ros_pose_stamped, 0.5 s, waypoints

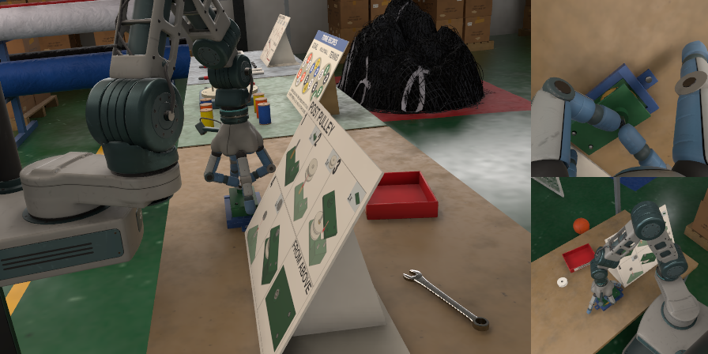R 397 133 43, 0 0 -100, 100 -8 0, 5, tips 0 -12 127, 106 0 152, 0 12 127, -105 0 152. Base. Camera 176 -928 471, 24 91 -35, 96 -28 -8
pose: {position: {x: 0.3967, y: 0.1325, z: 0.0427}, orientation: {x: -0.733, y: -0.680, z: -0.001, w: 0.001}}
gripper: {position: 0.0048}
thumb: {thumb_x: 0.0000, thumb_y: -0.0119, thumb_z: 0.1272}
index: {index_x: 0.1057, index_y: 0.0000, index_z: 0.1524}
middle: {middle_x: 0.0000, middle_y: 0.0119, middle_z: 0.1272}
ring: {ring_x: -0.1047, ring_y: 0.0000, ring_z: 0.1522}
base: {forward: 0.0000, left: 0.0000, turn_left: 0.000}

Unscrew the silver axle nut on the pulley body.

pose: {position: {x: 0.3966, y: 0.1324, z: 0.0429}, orientation: {x: -0.280, y: -0.960, z: 0.000, w: -0.002}}
gripper: {position: 0.0000}
thumb: {thumb_x: 0.0000, thumb_y: -0.0091, thumb_z: 0.1244}
index: {index_x: 0.1057, index_y: 0.0000, index_z: 0.1526}
middle: {middle_x: 0.0000, middle_y: 0.0079, middle_z: 0.1235}
ring: {ring_x: -0.0976, ring_y: 0.0000, ring_z: 0.1558}
